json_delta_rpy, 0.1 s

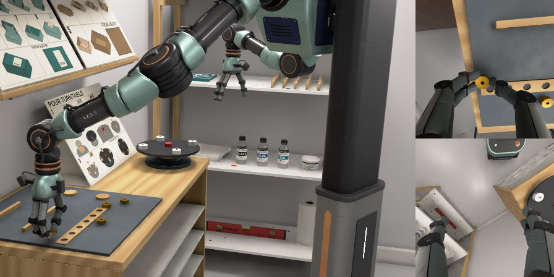R 592 -260 227, 0 0 -100, 0 100 0, 126, tips 0 -75 146, 12 74 147, -12 74 147. L 287 689 37, 0 0 -100, 41 -91 0, 15, tips 0 15 144, 12 -16 146, -12 -18 146. Base. Camera -861 1301 595, 69 -68 -25, -70 -72 3

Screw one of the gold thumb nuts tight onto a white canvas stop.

{"left": {"position": {"x": -3.7, "y": -3.2, "z": 12.1}, "grip": 0.00}}
